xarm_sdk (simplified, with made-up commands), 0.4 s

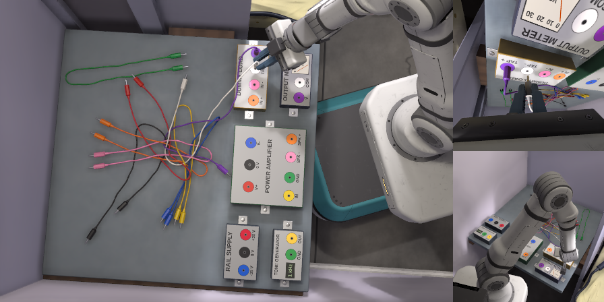R 381 -267 89, 63 5 -78, -10 100 -1, 11. Base. Camera 551 51 1427, -2 -9 -100, -96 27 -1
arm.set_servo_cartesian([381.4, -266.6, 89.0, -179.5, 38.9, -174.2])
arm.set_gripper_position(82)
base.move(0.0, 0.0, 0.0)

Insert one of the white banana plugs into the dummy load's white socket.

arm.set_servo_cartesian([382.4, -267.0, 85.1, -179.2, 39.4, -174.1])
arm.set_gripper_position(0)
